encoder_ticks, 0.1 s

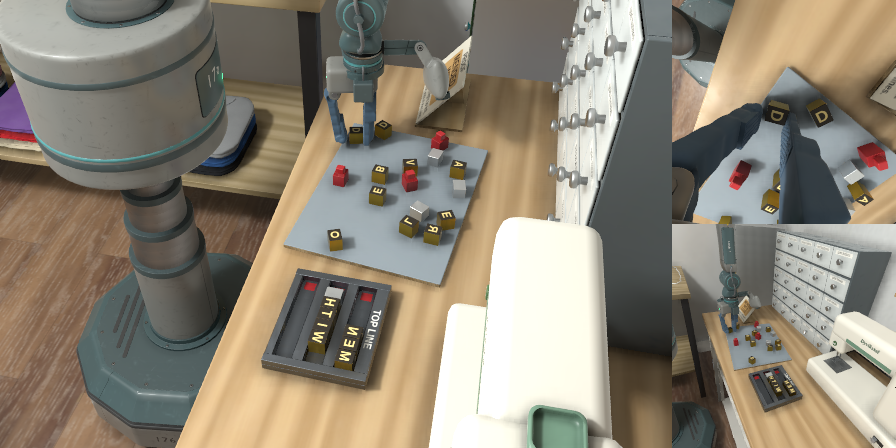R joints 4 52 127 -1 1 82, 426 -30 790, 1 0 -100, 100 8 1, 28. Torso joints 266. Camera 489 -1059 1581, -8 71 -70, 100 9 -2
2098,2636,3490,2041,2060,2976,28,266

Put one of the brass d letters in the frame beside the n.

2097,2636,3489,2042,2061,2976,0,266
